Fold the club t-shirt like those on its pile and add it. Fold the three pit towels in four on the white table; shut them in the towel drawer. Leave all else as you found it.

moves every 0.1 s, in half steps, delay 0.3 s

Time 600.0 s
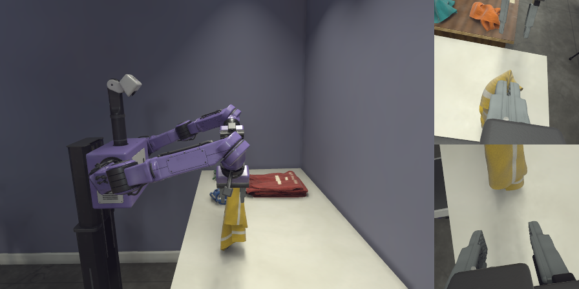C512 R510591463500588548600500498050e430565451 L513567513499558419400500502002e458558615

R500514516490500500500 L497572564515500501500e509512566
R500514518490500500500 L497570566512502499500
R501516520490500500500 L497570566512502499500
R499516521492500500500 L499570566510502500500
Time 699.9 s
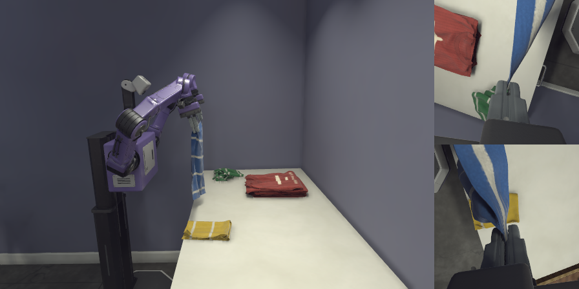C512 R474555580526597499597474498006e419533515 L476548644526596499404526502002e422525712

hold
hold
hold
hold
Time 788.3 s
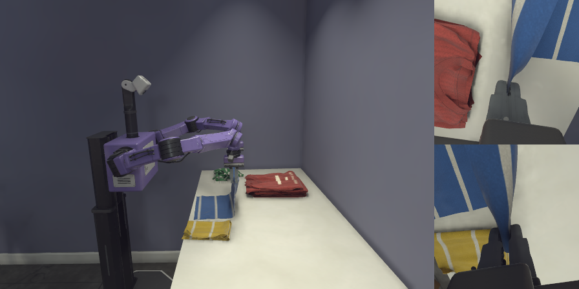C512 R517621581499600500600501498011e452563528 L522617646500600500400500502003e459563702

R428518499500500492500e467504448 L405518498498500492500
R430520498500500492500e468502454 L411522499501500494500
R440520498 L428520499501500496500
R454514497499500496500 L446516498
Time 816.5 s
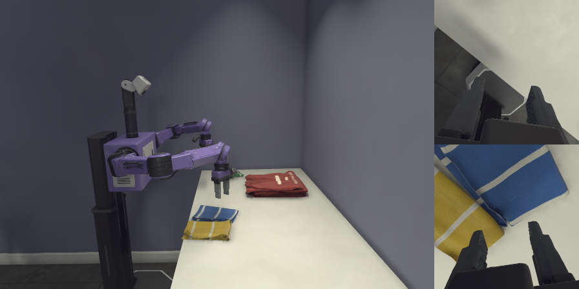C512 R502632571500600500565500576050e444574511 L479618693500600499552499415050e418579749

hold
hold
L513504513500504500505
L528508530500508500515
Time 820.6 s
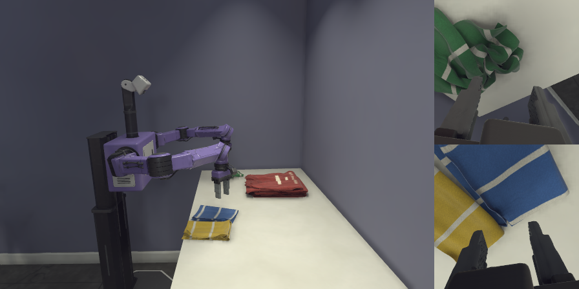C512 R502632571500600500565500576050e444574511 L503629714484596522421501438055e437582738

L503520477523542509500e522492480
L503524477522542507497e520488481
L504526474522540507500
L505526476522540507500
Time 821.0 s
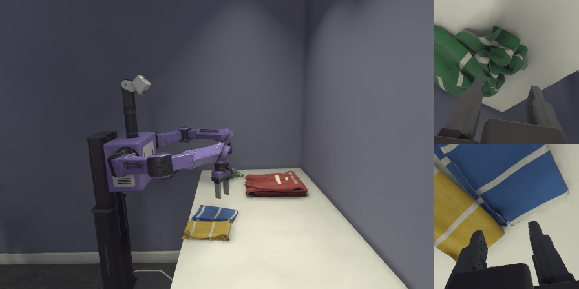C512 R502632571500600500565500576050e444574511 L504631711486593535410502457050e441583735

L504528474523542509500
L505528476523542509495e518506481
L507528478523542509500e520506479
L508526480522542507500
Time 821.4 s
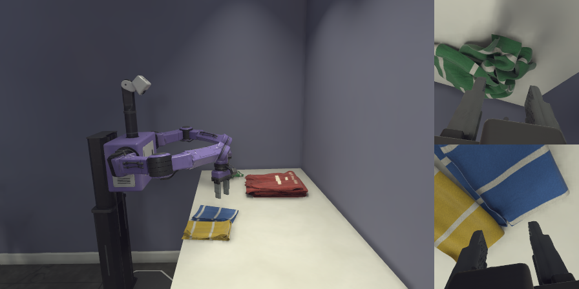C512 R502632571500600500565500576050e444574511 L505635706493586551402502483047e444582732

L506524482522542507500
L506522484520542508495
L507520486523542509500e510508489
L508522492523540509497e508508490
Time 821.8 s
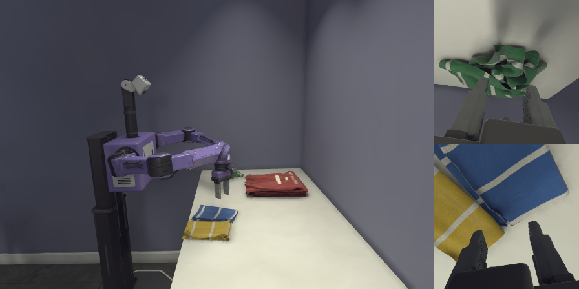C512 R502632571500600500565500576050e444574511 L506640703503578563400498507042e448583729

L511532502518534506500
L513542513514526505500
L513540530507516503500
L511528538
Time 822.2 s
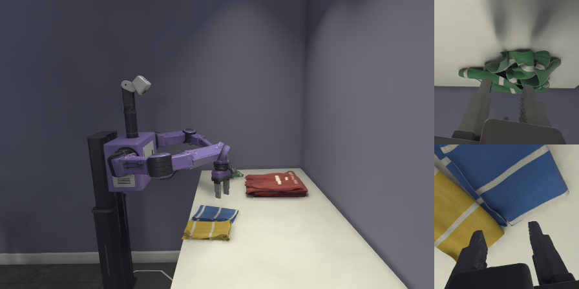C512 R502632571500600500565500576050e444574511 L507644700515570570405490530034e449585727

L507512531
L502504518
hold
hold
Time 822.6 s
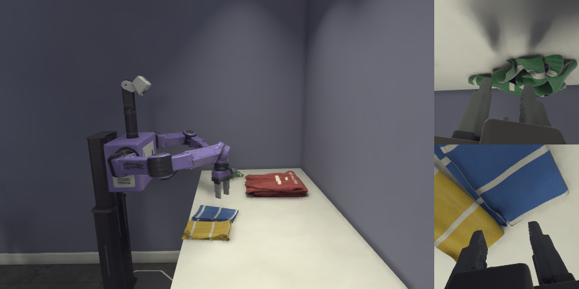C512 R502632571500600500565500576050e444574511 L509649703522566572409486540034e448589728

hold
hold
L503504505
L505508513500500500496
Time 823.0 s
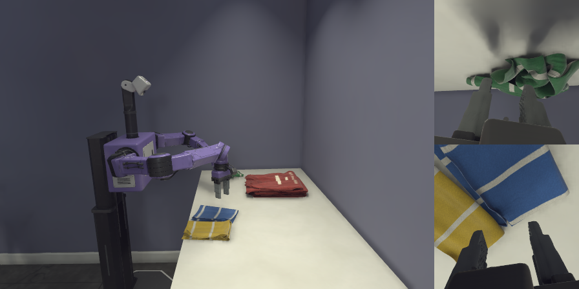C512 R502632571500600500565500576050e444574511 L509650706522566572410486541034e447589729

L510516524
L512522532e490516509
L515526536e490516509
L512528534e491520506
L509524529
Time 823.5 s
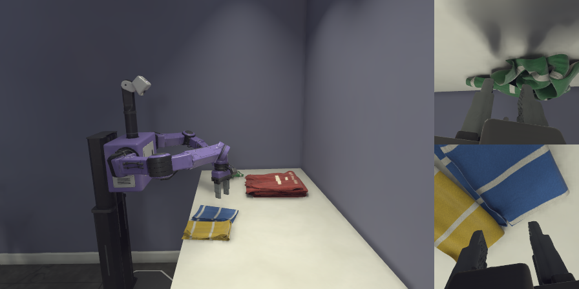C512 R502632571500600500565500576050e444574511 L510651708522566572410486541030e447590730

L507518521500500500497
L503510512
hold
hold
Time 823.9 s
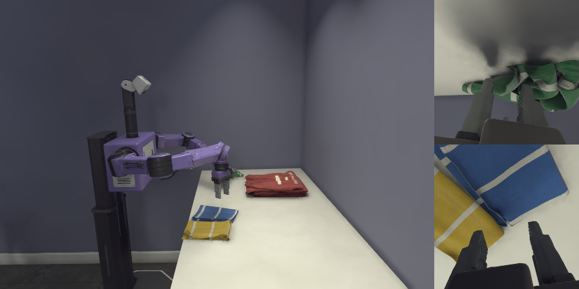C512 R502632571500600500565500576050e444574511 L512656714522566572410486540030e445592731

L500500500
hold
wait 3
L500500500500500500494
hold
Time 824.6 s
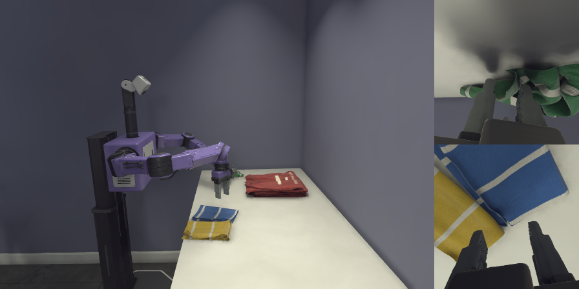C512 R502632571500600500565500576050e444574511 L513657715522566572410486540027e444593731

hold
hold
L500500500500500500493
hold
hold
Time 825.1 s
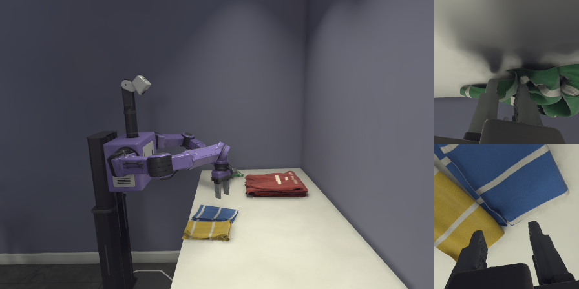C512 R502632571500600500565500576050e444574511 L513657715522566572410486540021e444593731

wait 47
L500498500500500500494
hold
hold
hold
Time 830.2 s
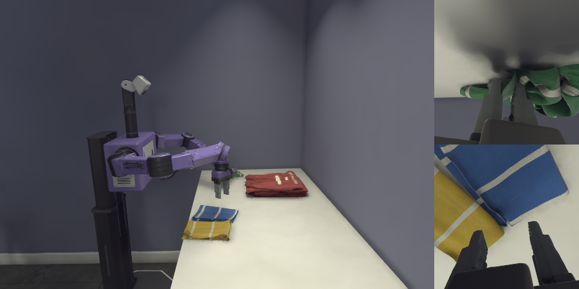C512 R502632571500600500565500576050e444574511 L513657715522566572410486540014e444593731

L500500500500500500495
hold
hold
hold
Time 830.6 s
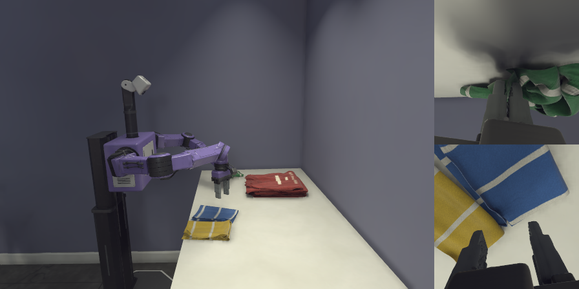C512 R502632571500600500565500576050e444574511 L513657715522566572410486540002e444593731

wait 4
R499498506500508500500 L496488493494498501500
R497494513500518500500 L493472487486496503500
R494488528500526500500 L489444478479492505500
R491484539500532500500 L481424474473490508500
R487482550500534500500 L477408471471490509500
R486480555502534501500e514480525 L474404469471490509500e483460516
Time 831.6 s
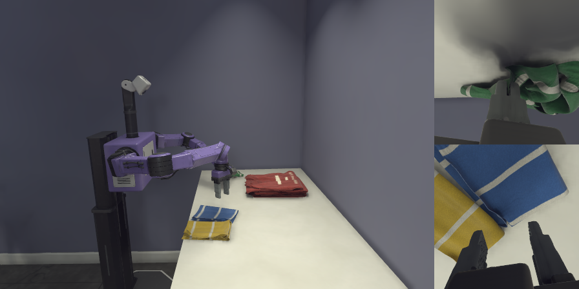C512 R502632572500600500568500573050e444574511 L512656714521568570409487540002e444592732

R483478559509532504500e514486523 L472402470470488505500
R484478563514530507500e510492518 L472402470468484504500
R483478566518528508500e510492518 L471400472469482501500
R481478568518528508500e510494518 L469400472471484501500
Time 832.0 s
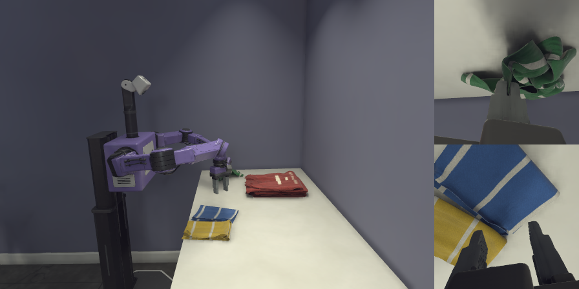C512 R500629579500600500581500559050e447570515 L509642710515579559408489537002e442585735

R479478569518526508500 L467400473473484500500
R479478569518524508500 L467400475473486500500
R481480568518524508500 L467400475473486500500
R481480566518524508500 L470398476473486500500
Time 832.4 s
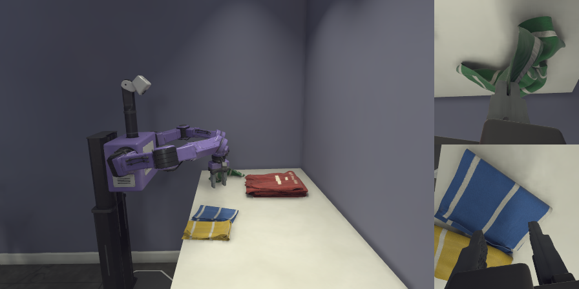C512 R498625590496600509590499544050e448568518 L505626705509588546405494531002e438578737

R482484562518524506500 L470398478474484502500
R483486558518524506504 L473396480474484502500e482456500
R484488553519524504500e502506501 L473396482476484502500e485456497
R483490551519522504500e502510500 L475394481478486501500e482448494
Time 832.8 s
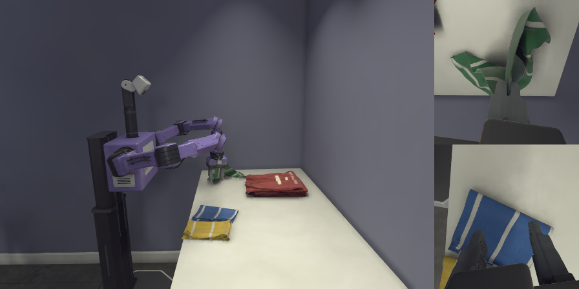C512 R494622601494598520595500531050e450567521 L499609701507594532403499524002e434570739

R485490549519522502503 L475396483478484503500e477436489
R484492547519522504505 L476394485478484503500e474432486
R486492544521524501500 L476394485476484504500e469430483
R487494540521522501500 L478396487478486503500e471434480
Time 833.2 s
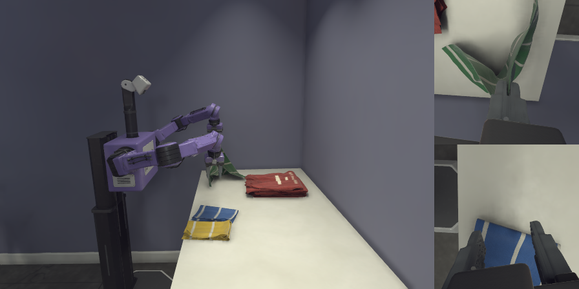C512 R492620611495595531598500518054e451567522 L495592697504598519401501515002e431563739

R489494531517518502500 L483414490482488502500
R492496520513514501500 L488436495486490501500
R496498511 L493464497
R497500507504504501500
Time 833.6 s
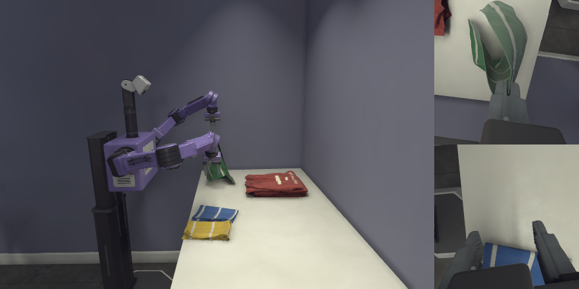C512 R489619619499591542600500504059e450568521 L491574695501600506400500506002e427551736

hold
hold
hold
hold
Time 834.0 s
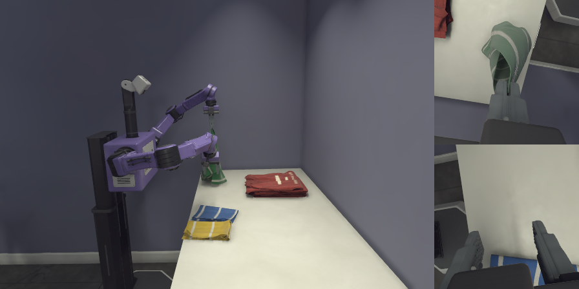C512 R488618621501588547600500498059e450568521 L489566694500600500400500502002e425547734

hold
hold
hold
hold
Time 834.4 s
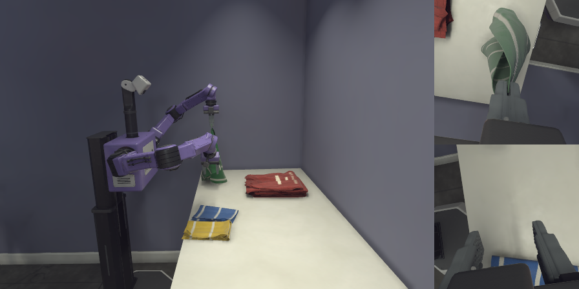C512 R488618621500588547600501498059e450569521 L489566694500600500400500502002e425547734

hold
hold
hold
hold
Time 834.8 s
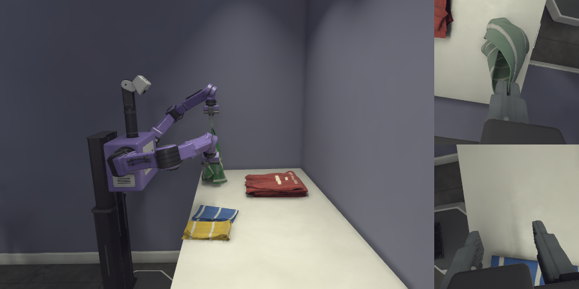C512 R488618621500588547600501498059e450569521 L489566694500600500400500502002e425547734

hold
hold
hold
hold
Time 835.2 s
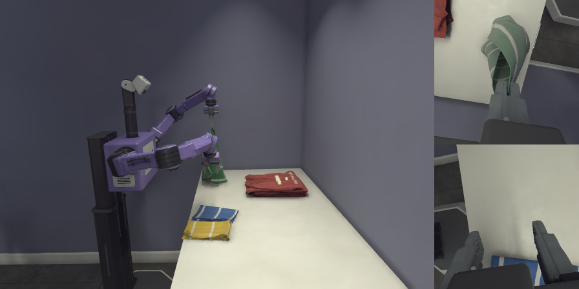C512 R488618621500588547600501498059e450569521 L489566694500600500400500502002e425547734

hold
hold
hold
hold
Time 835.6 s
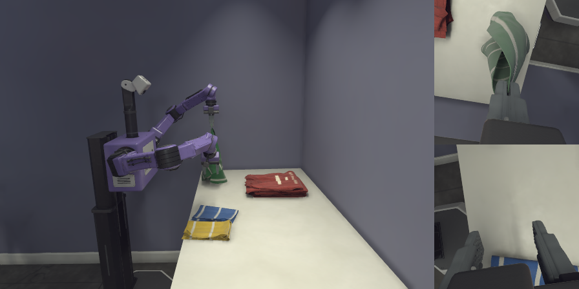C512 R488618621500588547600501498059e450569521 L489566694500600500400500502002e425547734

hold
hold
hold
hold
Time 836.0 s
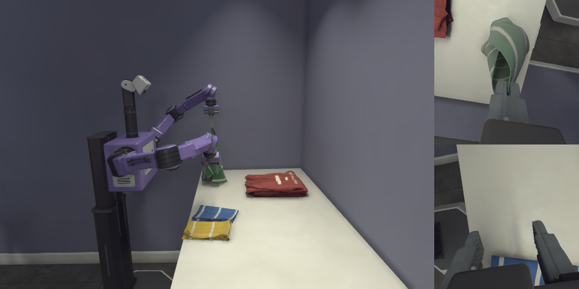C512 R488618621500588547600501498059e450569521 L489566694500600500400500502002e425547734

hold
hold
hold
hold
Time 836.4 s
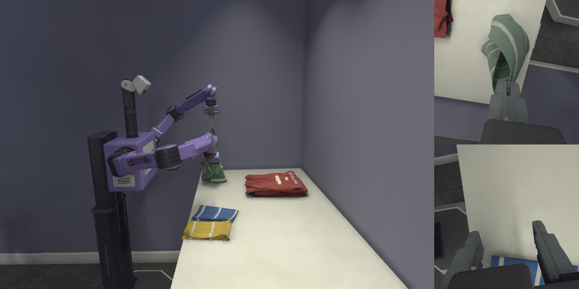C512 R488618621500588547600501498059e450569521 L489566694500600500400500502002e425547734

hold
hold
hold
hold
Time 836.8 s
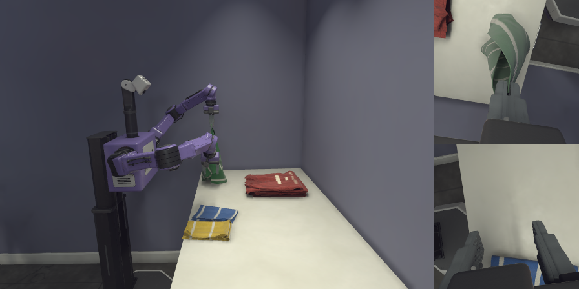C512 R488618621500588547600501498059e450569521 L489566694500600500400500502002e425547734

hold
hold
hold
hold
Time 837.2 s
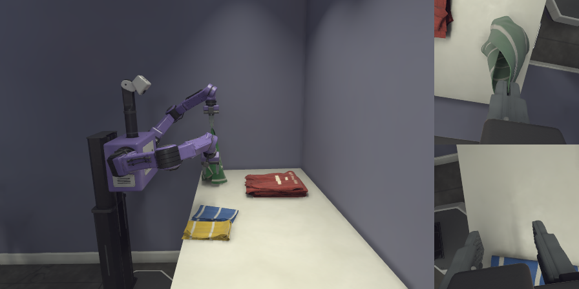C512 R488618621500588547600501498059e450569521 L489566694500600500400500502002e425547734

hold
hold
hold
hold
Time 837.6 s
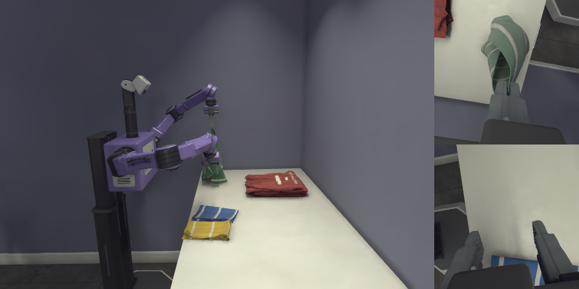C512 R488618621500588547600501498059e450569521 L489566694500600500400500502002e425547734

hold
hold
hold
hold
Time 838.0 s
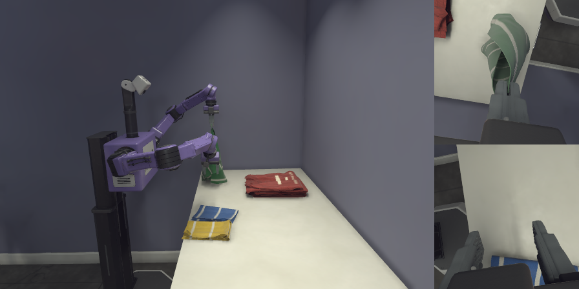C512 R488618621500588547600501498059e450569521 L489566694500600500400500502002e425547734

hold
hold
hold
hold
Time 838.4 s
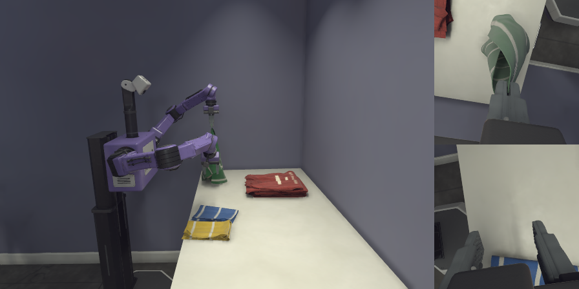C512 R488618621500588547600501498059e450569521 L489566694500600500400500502002e425547734

hold
hold
hold
hold
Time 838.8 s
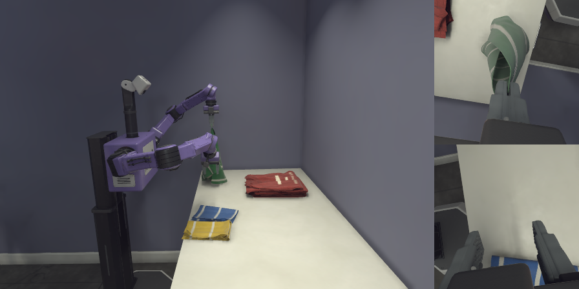C512 R488618621500588547600501498059e450569521 L489566694500600500400500502002e425547734

hold
hold
R498494492 L499488496500508500500
R498488482502500500500 L497478495500518500500
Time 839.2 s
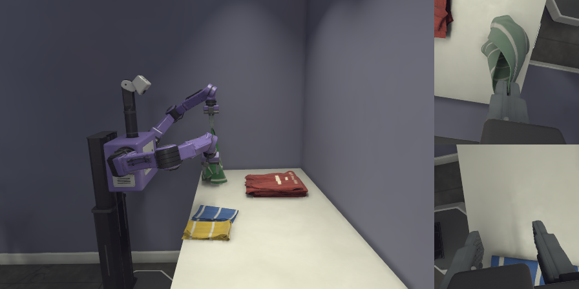C512 R488618621500588547600501498059e450569521 L489566694500600500400500502002e425547734

R495480470 L495464489500530500500
R493474463504500499500 L492454485500538500500e495470479
R493472461 L491448481500544500500e496466474
R493472461504500501500 L491448481500546500500e494464473
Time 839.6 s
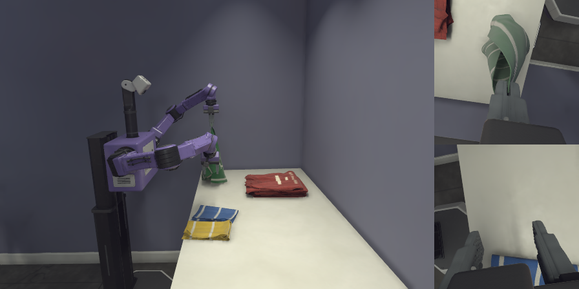C512 R488618621500588547600501498059e449568520 L489565694500600500400500506002e425546733

R493472461504500501500 L493452481500548500500e493464471
R493474463504500501500 L493456479500548500500e493464471
R496474464504500499500 L495460479500548500500e493468471
R494476466504500499500 L494462477500548498500e497474472
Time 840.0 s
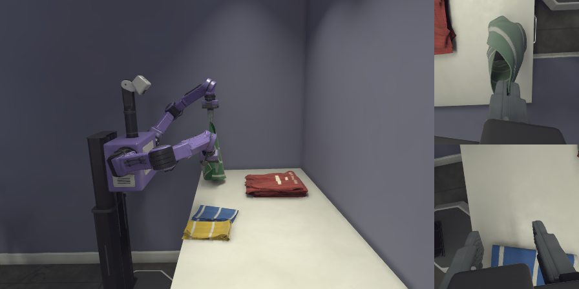C512 R487613614501587549600500498059e445568514 L488557691500600500404500529002e424541730

R495476468504500499500 L496466476500546498500e500476473
R495478470504500501500 L496472474500546500500e500478473
R496480474 L496478476500546500500e501480477
R496484476502500501500 L499484478500548500500e501484479
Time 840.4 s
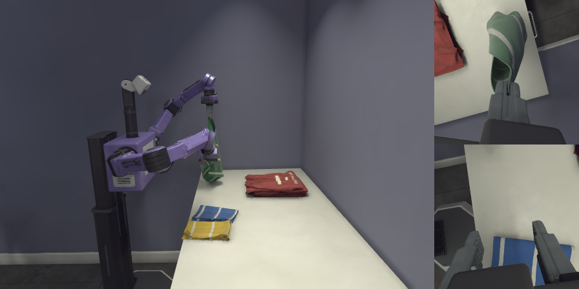C512 R486609608501586551600500498059e441568509 L487550688500600500416500554002e423535725

R497486480 L499486480500548500500
R498486482502500500500 L499488480500548500500
R496486484 L499488480500548500500e505492485
R496488482502500500500 L499490478500548500500e502490483
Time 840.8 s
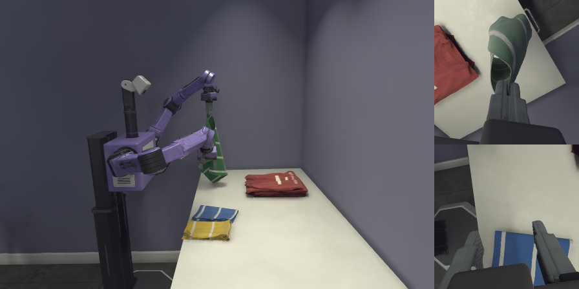C512 R485605603501585553600500498059e438568505 L487545684500600500434500575002e423532721

R498488482502500500500 L498490476500546500500e500488482
R498488482 L498490476500546500500e505492485
R499488486502500501500 L500492475500546500500e506492484
R499488486502500501500 L500492475500548500500e505492485
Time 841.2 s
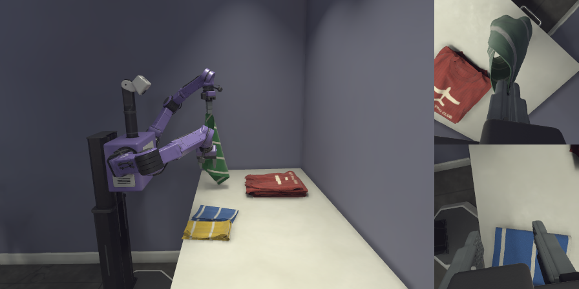C512 R485603601501584554600500498059e435568503 L487544680500600500457500590002e424530718

R499490486 L500494473500548500500e504492483
R497490486502500500500 L499492471500548500500e504492483
R497490486504500499500 L499494471498546499500e506496484
R497490488 L499494471498546499500e507496486
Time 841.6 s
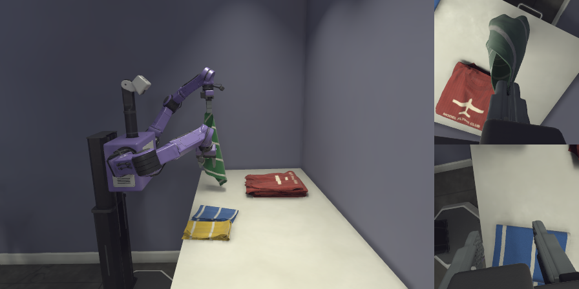C512 R484601598501583555600501498059e433568502 L487542676500600500483500598002e425529715

R499490488 L499496471500548500500e506496484
R498492490 L499496471500546500500
R498494492502500500500 L499498478500538500500
R499496494 L498500482500528500500
